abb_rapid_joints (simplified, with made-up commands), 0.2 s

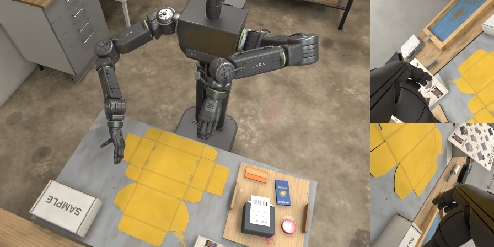R joints 72 47 -82 89 47 -37 -35, 682 -224 1032, 71 -38 -59, 34 92 -18, 81, tips 13 -10 103, 18 89 104, 3 90 105, -11 90 102, -24 88 86. L joints 139 36 -118 99 97 -68 59, 551 142 1286, 0 0 -100, -100 0 0, 81, tips 13 10 103, 18 -89 104, 3 -90 105, -11 -90 102, -24 -88 86. Torso joints 801. Base. Camera 1042 275 2109, -49 -20 -85, -37 93 -1
T_ROB_R: MoveAbsJ [72.5,47.3,-81.5,88.6,46.5,-36.8,-35.0], v10, fine, tool0;
T_ROB_R: g_MoveTo 80.6;
T_ROB_R: Set_thumb [12.7,-10.4,103.3];
T_ROB_R: Set_index [17.7,89.0,104.3];
T_ROB_R: Set_middle [3.3,89.6,105.3];
T_ROB_R: Set_ring [-10.5,89.9,102.2];
T_ROB_R: Set_little [-23.7,87.9,85.7];
T_ROB_L: MoveAbsJ [138.7,36.5,-118.0,98.8,96.6,-68.0,58.7], v10, fine, tool0;
T_ROB_L: g_MoveTo 80.6;
T_ROB_L: Set_thumb [12.7,10.3,103.3];
T_ROB_L: Set_index [17.7,-89.0,104.3];
T_ROB_L: Set_middle [3.3,-89.5,105.2];
T_ROB_L: Set_ring [-10.5,-90.1,102.1];
T_ROB_L: Set_little [-23.7,-87.9,85.7];
Set_torso [801.1];
Set_base [0.0,0.0,0.0];

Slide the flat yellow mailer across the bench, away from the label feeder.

T_ROB_R: MoveAbsJ [71.8,48.2,-75.6,86.9,59.6,-52.4,-11.9], v200, fine, tool0;
T_ROB_R: Set_thumb [12.5,-10.3,103.3];
Set_base [0.0,0.3,0.0];
